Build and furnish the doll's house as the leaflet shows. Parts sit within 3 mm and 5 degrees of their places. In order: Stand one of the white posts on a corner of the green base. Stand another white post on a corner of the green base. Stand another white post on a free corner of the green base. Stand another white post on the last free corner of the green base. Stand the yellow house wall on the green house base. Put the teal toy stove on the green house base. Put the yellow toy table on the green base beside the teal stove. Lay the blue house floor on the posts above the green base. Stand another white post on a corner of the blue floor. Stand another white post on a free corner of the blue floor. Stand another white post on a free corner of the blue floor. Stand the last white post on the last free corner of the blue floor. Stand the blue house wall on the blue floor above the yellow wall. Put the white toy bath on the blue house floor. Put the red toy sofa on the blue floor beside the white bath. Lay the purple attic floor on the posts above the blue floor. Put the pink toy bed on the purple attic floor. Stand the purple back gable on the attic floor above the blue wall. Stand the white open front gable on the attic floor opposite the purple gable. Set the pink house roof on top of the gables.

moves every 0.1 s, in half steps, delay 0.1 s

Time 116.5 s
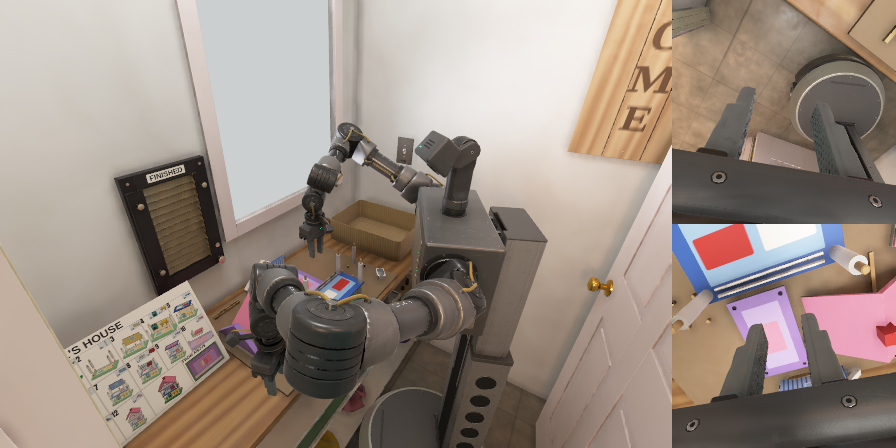C529 R483668498499600500439499421029e511577550 L464675373500600501528499596046e496586324

R547540594500470498500e538522585
R547540594500470500500e544522581
R547540594502470500500
R546540596502470500500
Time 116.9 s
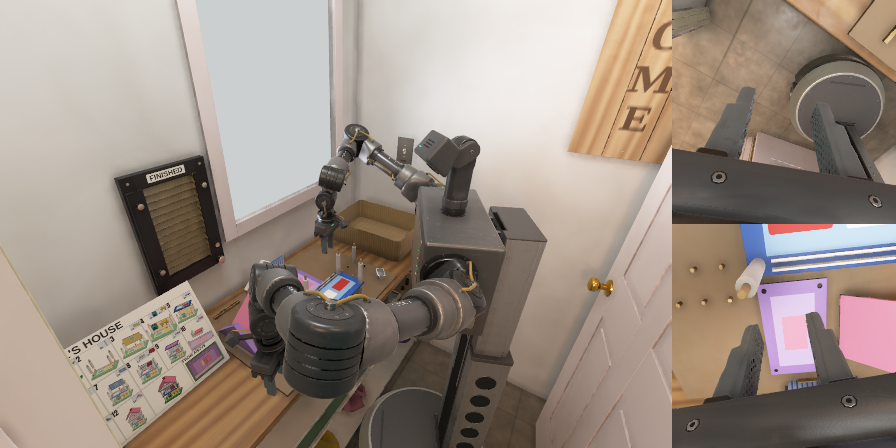C529 R492675515500600499455499411036e517581564 L464675372500600501528499596046e496586324

R546538596500470500500
R544538596500470500500
R546540596500470500500e572536571
R547540594500470500500
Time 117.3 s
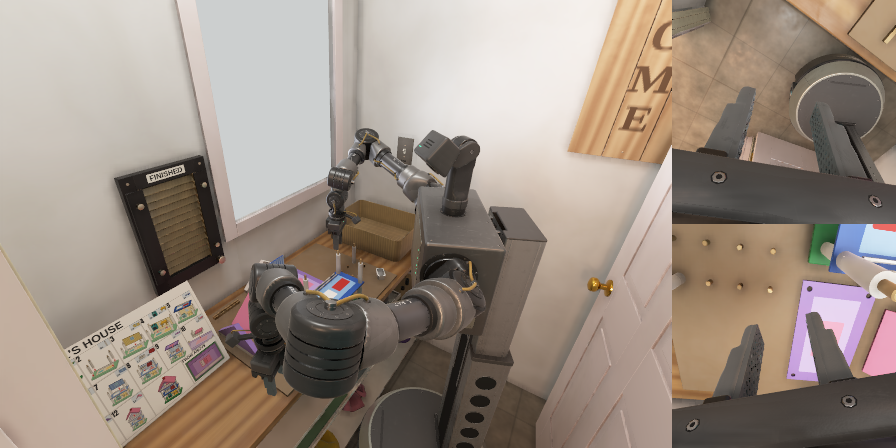C529 R501683535500600499475499403036e530589581 L464675373500600501528499596046e496586324

R547538594502470500500
R547538594502470500500
R546540596502470500500
R543540589500470500500
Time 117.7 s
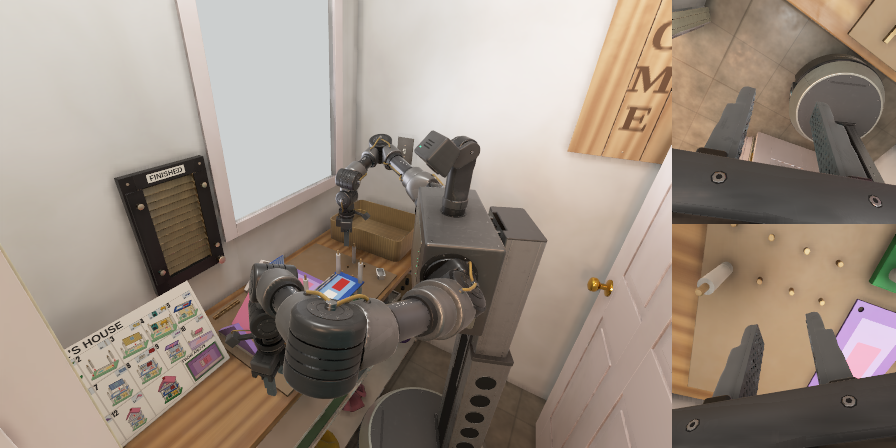C529 R512693557499600500499500400036e552601597 L464675373500600501528499596046e496586324

R540536583500472500500e578540532
R529530561502480500500e556526520
R518522539502488500500
R508512517
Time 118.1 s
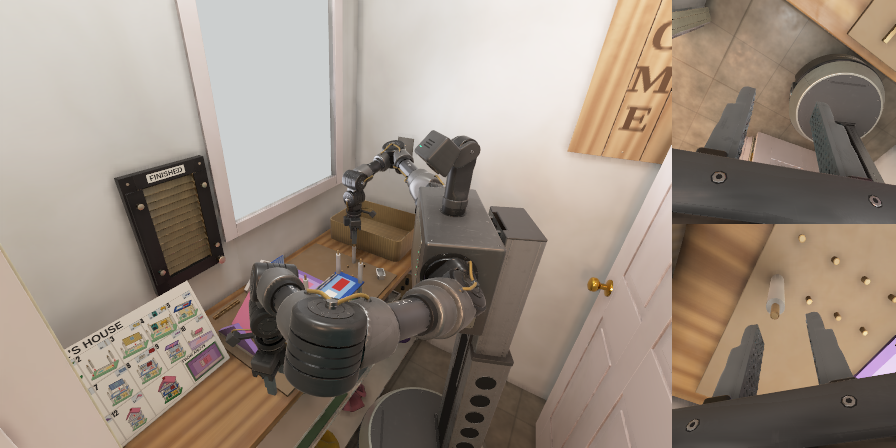C529 R519699570500600500513500401036e564606602 L464675373500600501528499596046e496586324

hold
hold
hold
hold
R500510500
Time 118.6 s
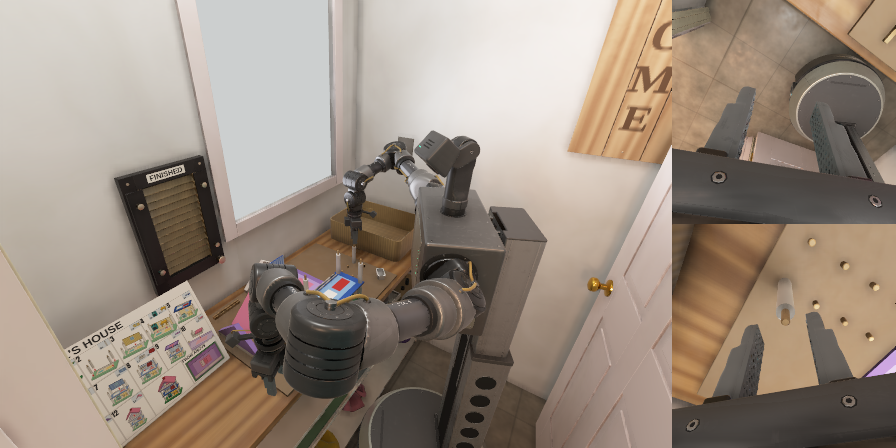C529 R519700571500600500515500401036e566608602 L464675373500600501528499596046e496586324

R500524498
R500542498e493528503
R502554498e491540503
R502554500e492542501
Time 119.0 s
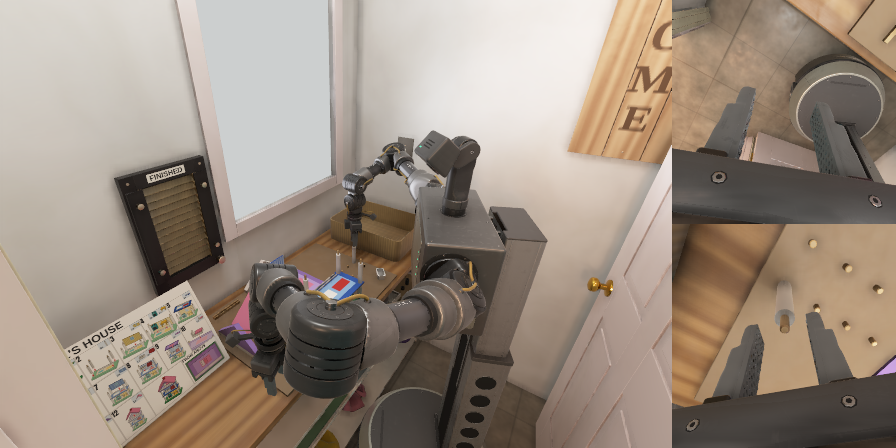C529 R519704571500600500515500401036e564610602 L464675373500600501528499596046e496586324

R500542502
R500530500
R500518498
R502510498
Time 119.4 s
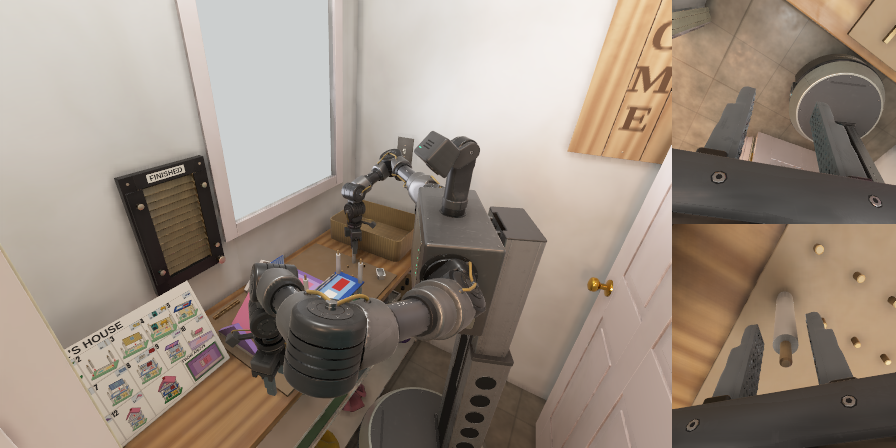C529 R519714571500600500515500401036e563617603 L464675373500600501528499596046e496587324

R500504500
hold
R500500500500500500473
hold
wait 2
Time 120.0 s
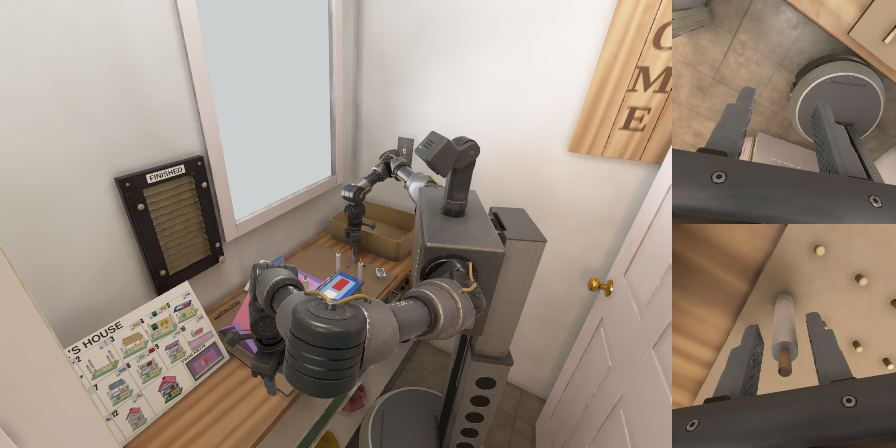C529 R519715571500600500515500401036e563617603 L464675373500600501528499596046e496587324

hold
hold
hold
hold
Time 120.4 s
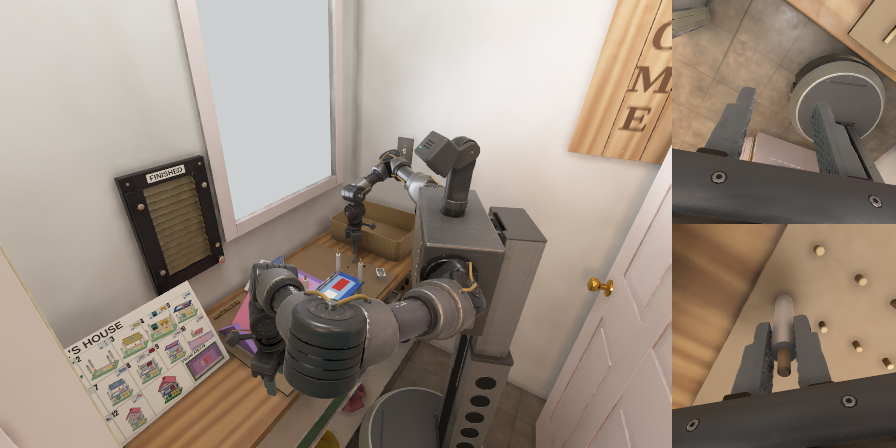C529 R519715571500600500515500401017e563617603 L464675373500600501528499596046e496587324

R500496500
R500482500
R500462500
R500434500
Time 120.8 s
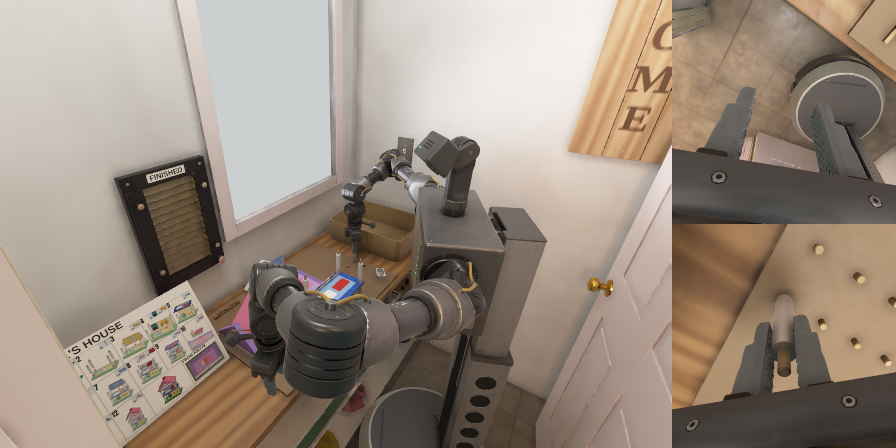C529 R519713571500600500515500401017e563617603 L464675373500600501528499596046e496587324

R500410500
R500394498
R500386498e515448496
R500384498e513432492
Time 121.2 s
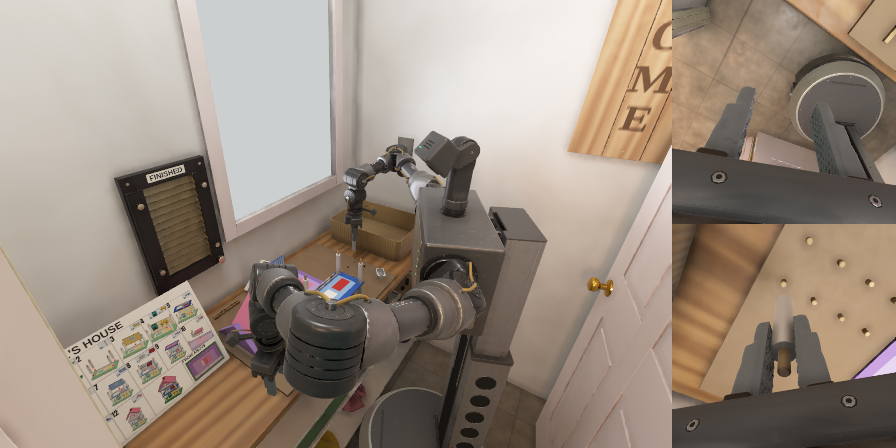C529 R519691571499600500515500401017e569608603 L464675373500600501528499596046e496587324

R500384498e512418486
R499386490e509412479
R495388477e502406472
R489408450e483414467
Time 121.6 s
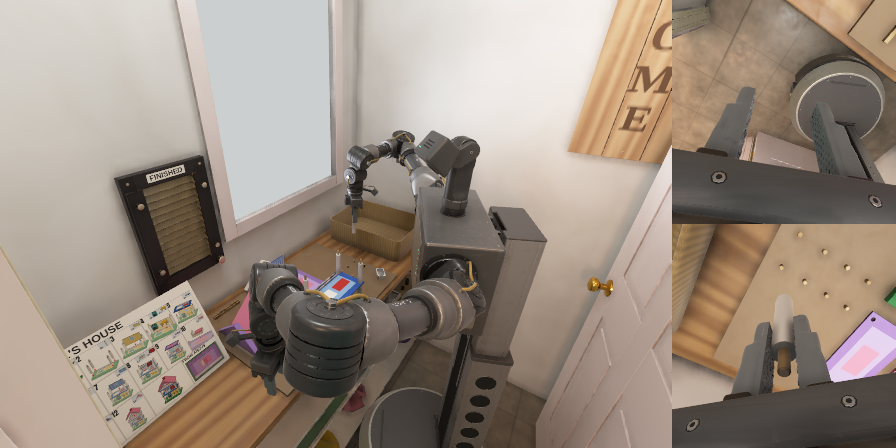C529 R519670569499600500515500401017e571595601 L464675373500600501528499596046e496586324

R481428422e462420460
R476456401e442432455
R474480391e430442451
R472494389e423452446
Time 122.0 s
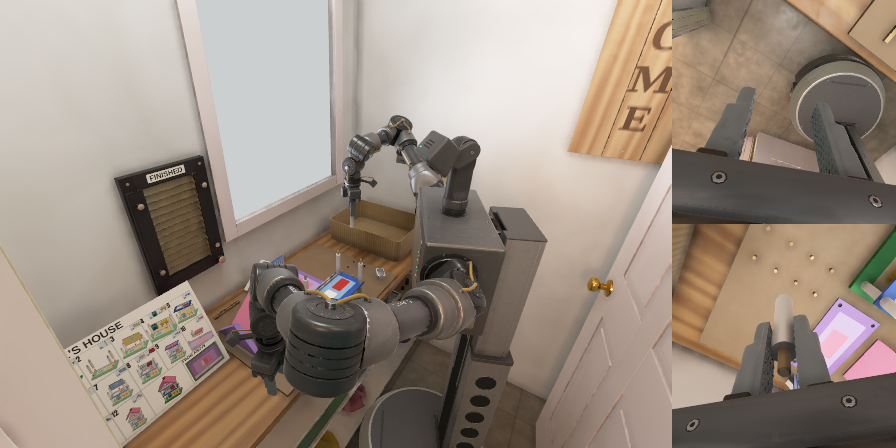C529 R514657550500600501515501401017e560576590 L464675373500600501528499596046e496586324

R473496385e418454437
R475498385e419460431
R475498385e420464427
R473498383e419470419
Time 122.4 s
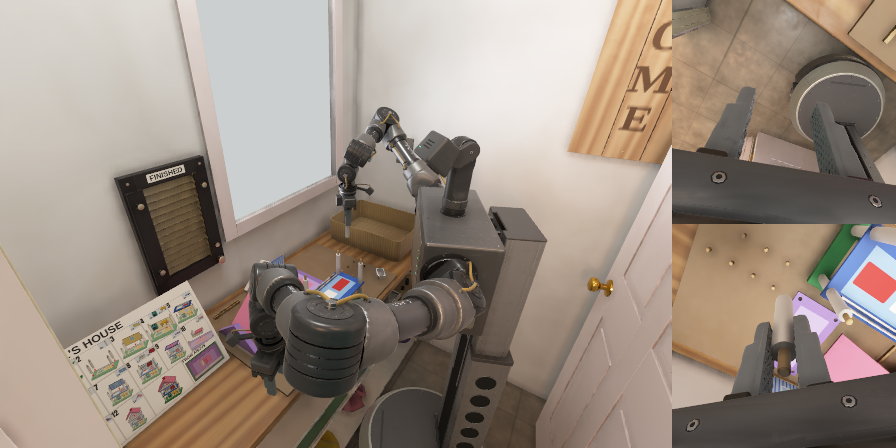C529 R510656530500600501515501401017e547569580 L464675373500600501528499596046e496586324

R473496383e424472414
R473496385e431478409
R472496387e435482407
R473496385e440486402
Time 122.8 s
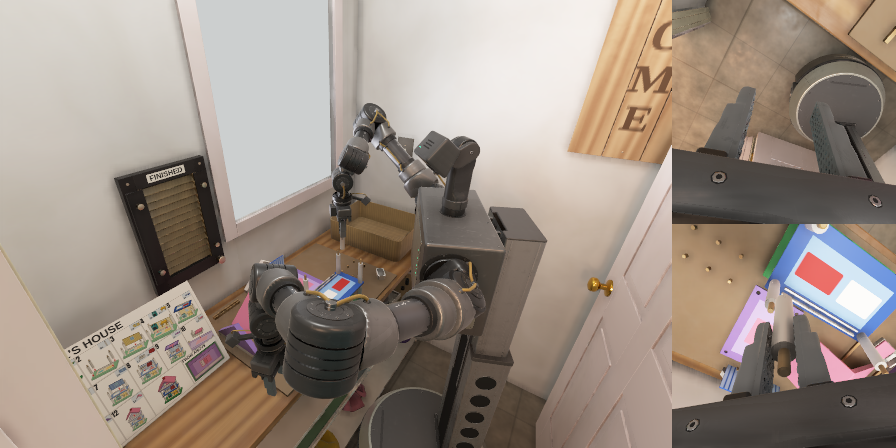C529 R503655504500600501515501401017e528561557 L464675373500600501528499596046e496587324

R473498385e446490401
R474498387e454494402
R475498385e457498398
R474506389e460504399
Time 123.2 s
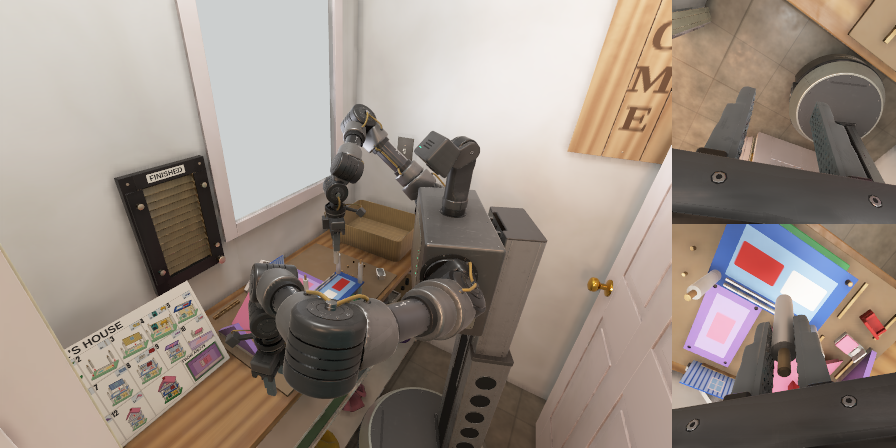C529 R498655483500600500515500401017e519560540 L464675373500600501528499596046e496587324

R475520395e460516401
R481552412e456536415
R485580435e452554430
R491598466e452564456
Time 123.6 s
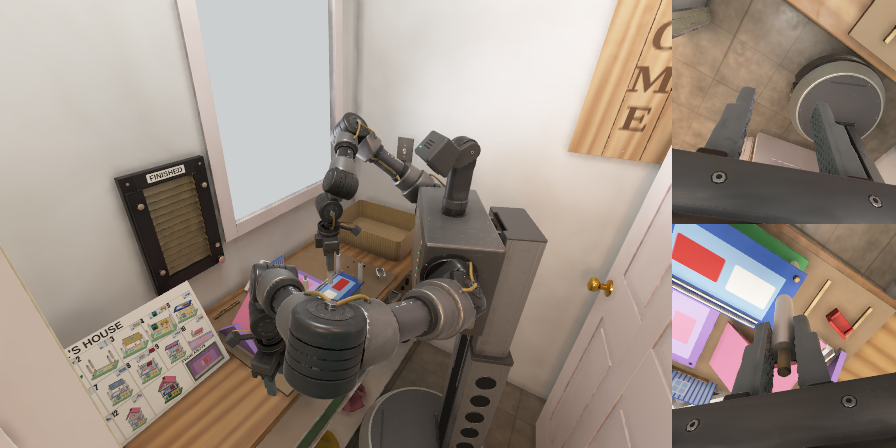C529 R494662463500600501515500401017e511563520 L464675372500600501528499596046e496586324

R496598489e457564475
R500580500
R502552502
R502526502
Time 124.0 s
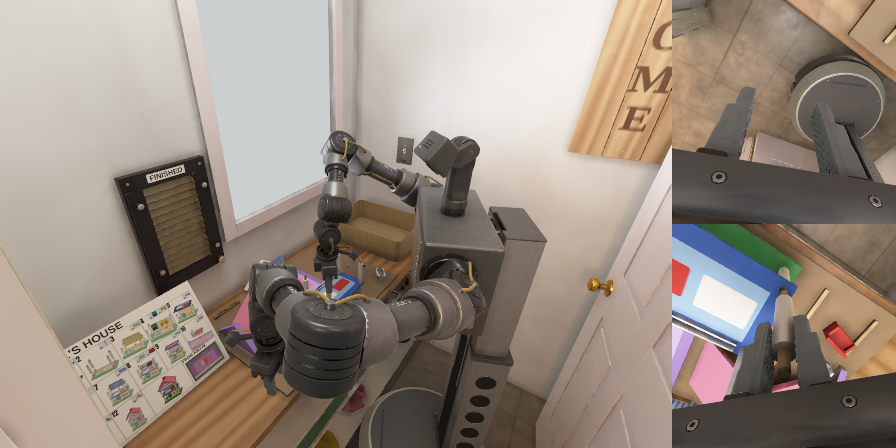C529 R493681460500600500515500401017e501578512 L464675373500600501528499596046e496586324

hold
R500500500
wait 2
R500502502
R502506502
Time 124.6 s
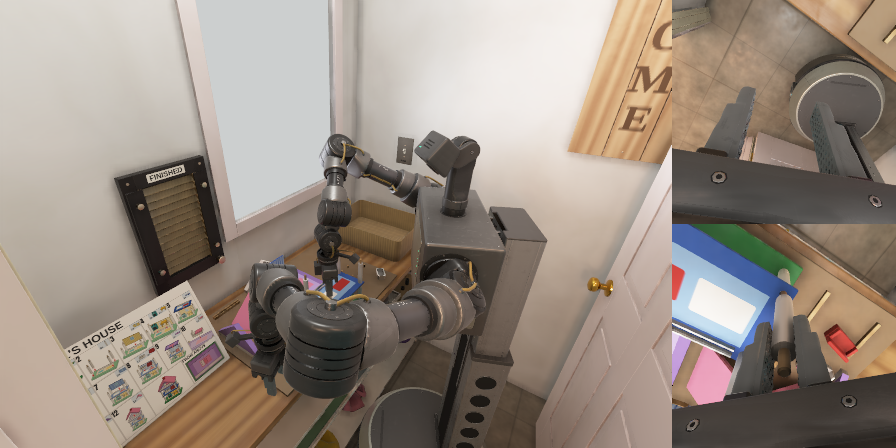C529 R493682460500600500515500401017e500579512 L464675373500600501528499596046e496586324

R502510502
R500510500
R500510500
R500508500
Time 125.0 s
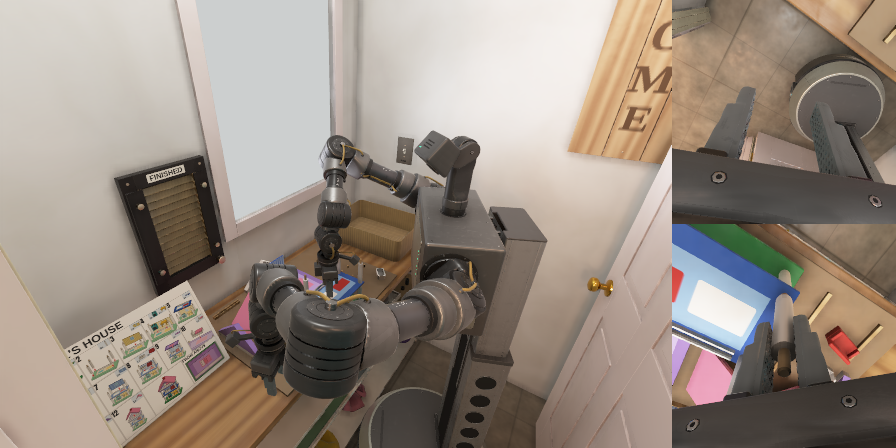C529 R493684460500600500515500401017e500580512 L464675373500600501528499596046e496586324

R500508500
R500510500
R502510500
R502510500
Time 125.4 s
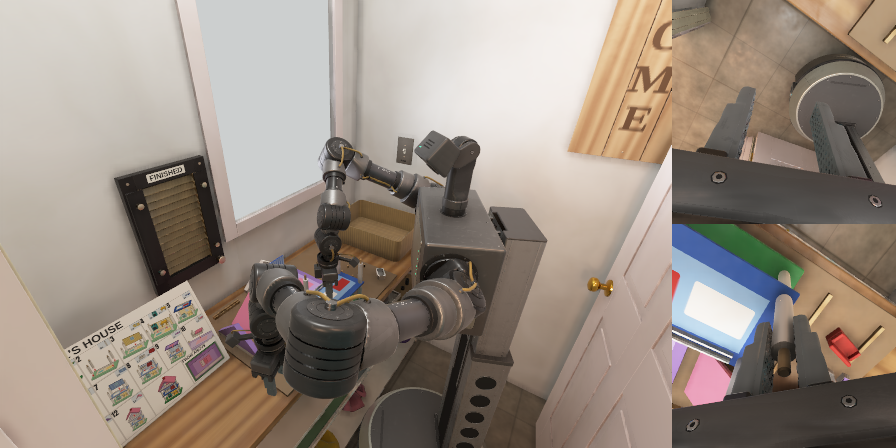C529 R493686460500600500515500401017e499582511 L464675373500600501528499596046e496586324

R500508500
hold
hold
hold
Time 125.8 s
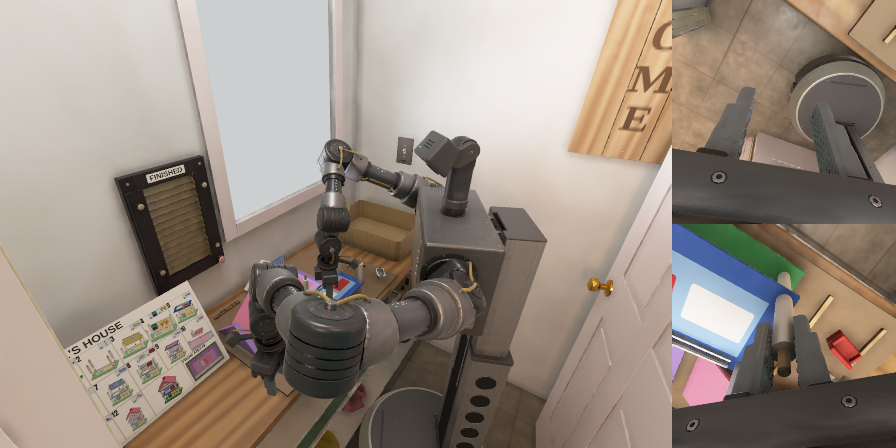C529 R493687460500600500515500401017e498583511 L464675373500600501528499596046e496586324

R502500502
R502502502500500500512
hold
hold
hold
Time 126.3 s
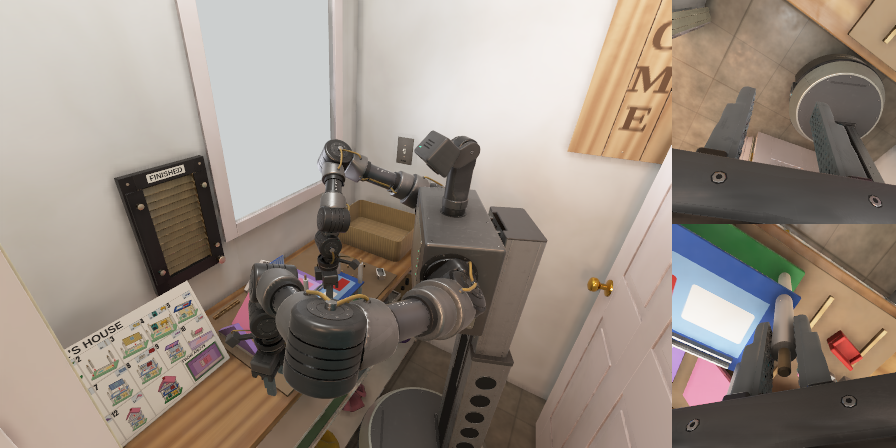C529 R493687460500600500515500401025e498583511 L464675373500600501528499596046e496586324

R500496500
R500482500
R500464500
R499438504
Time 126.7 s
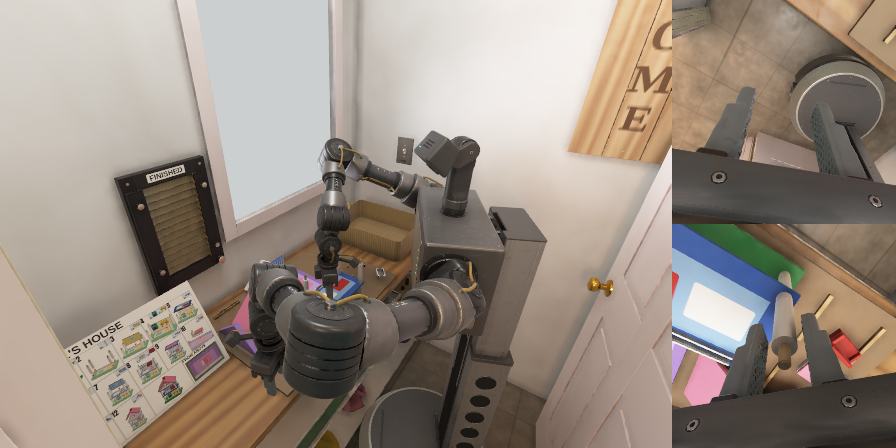C529 R493684460500600500515500401029e500580512 L464675373500600501528499596046e496586324

R497420508e531440521
R489426517500506500500e530446527
R484448526500514500500e524464530
R479470531500526500500
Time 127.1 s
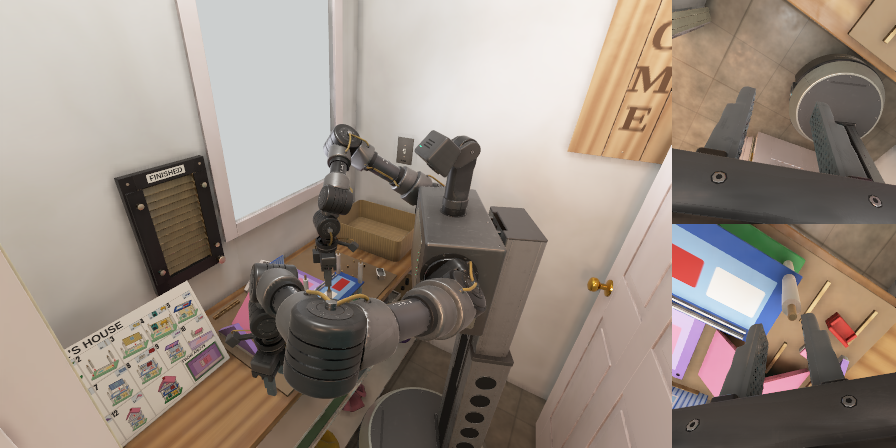C529 R492671462500600500512500401029e504572516 L464675372500600501528499596046e496586324

R475484535500534500497
R474496537500538500500
R476504539500538500500
R476508539500540500500
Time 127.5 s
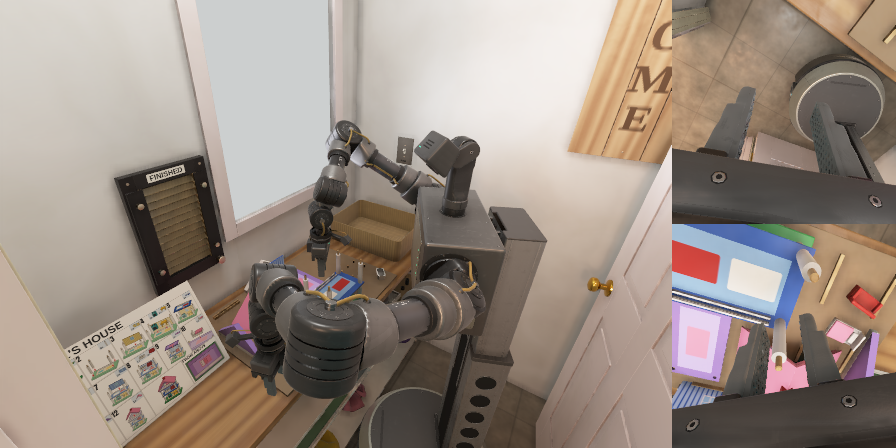C529 R487668469499600500488500401026e506570522 L464675373500600501528499596046e496587324

R476512537500540500500
R476514537500538500500
R476516537500538500500
R476514537500540500497
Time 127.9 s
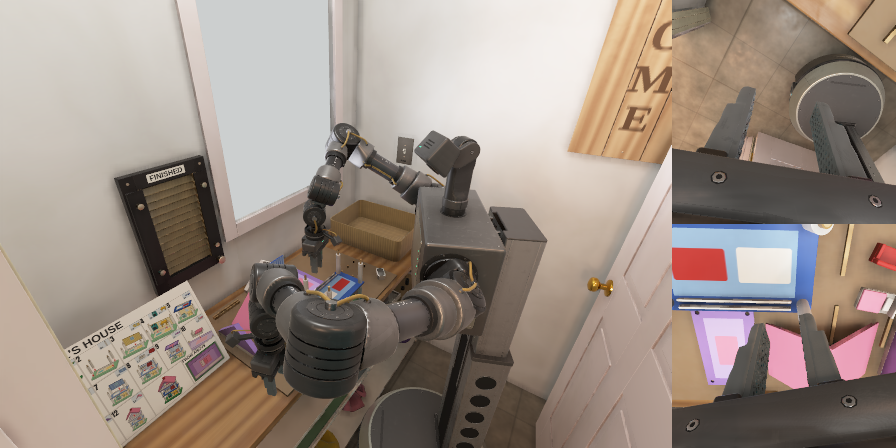C529 R482670477500600500461499408026e505573529 L464675373500600501528499596046e496586324

R477514535500540500500
R477514535500538500500e497514518
R477516535500538500500e499512518
R476514537500538500500
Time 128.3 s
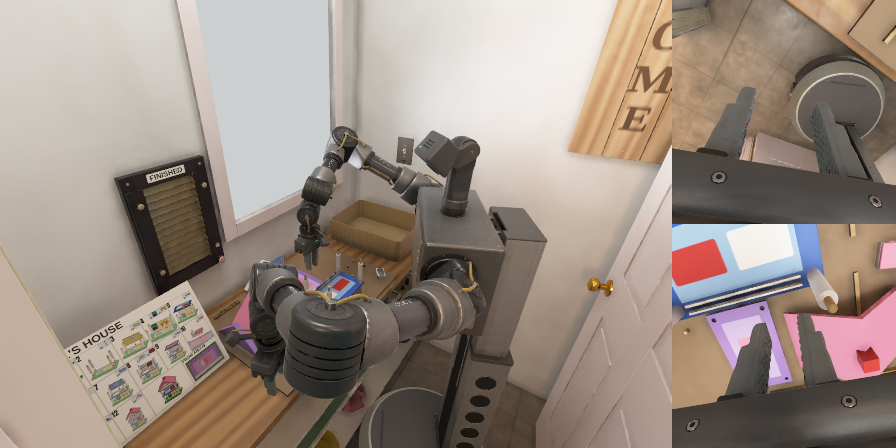C529 R477673485500600500436500423023e505577534 L464675373500600501528499596046e496586324

R476514537500538500500
R476514537502538500500
R476516537502540500500
R477514535500540500500
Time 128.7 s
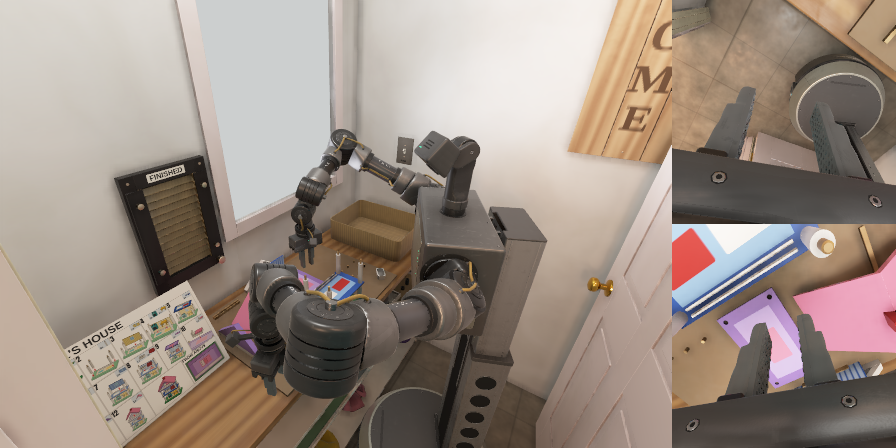C529 R472676492500600500417500444023e504581539 L464675373500600501528499596046e496587324

R477514535500538500500
R476514537500538500500
R476514537500538500500
R476516537500538500500
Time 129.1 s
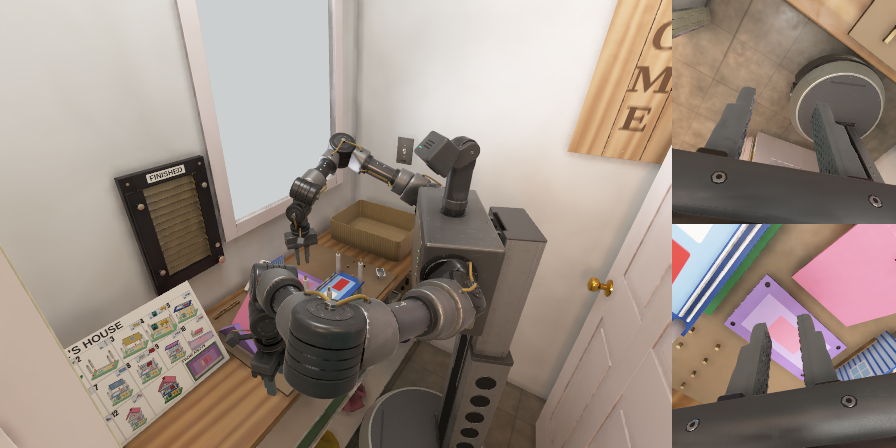C529 R466680501500600500404500472023e504586544 L464675373500600501528499596046e496587324

R477514535500538500500
R477514535500540500500
R477514535500540500500e500512512
R476514537502540500500
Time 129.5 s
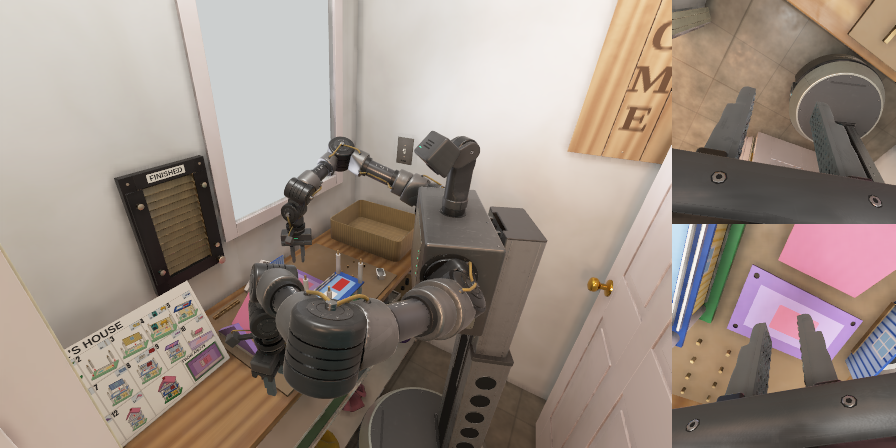C529 R461683508500600500400500500023e503590547 L464675373500600501528499596046e496587324

R476514537502538500500
R476516537500538500500
R476516537500538502500
R476514537500538502500
